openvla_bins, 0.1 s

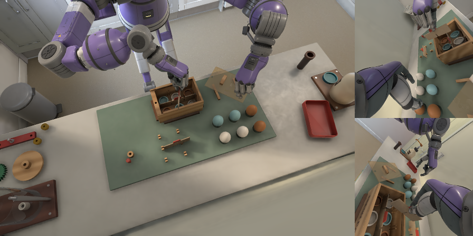R 6 -113 751, 8 67 74, 98 9 -19, 0, tips 15 41 125, 17 55 126, 7 44 69, -10 41 62. L 245 -101 732, 27 55 79, 67 -69 26, 30, tips 15 -16 124, 15 -78 125, 6 -44 74, -10 -40 66. Base. Camera 825, -4 -39 -92

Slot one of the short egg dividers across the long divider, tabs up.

131 125 134 128 127 126 0 128 128 128 128 128 128 128 128 128 128 128 128 128 128 128 128 128 128 79 128 128 128 128 128 128 128 128 128 128 128 128 128 128 128
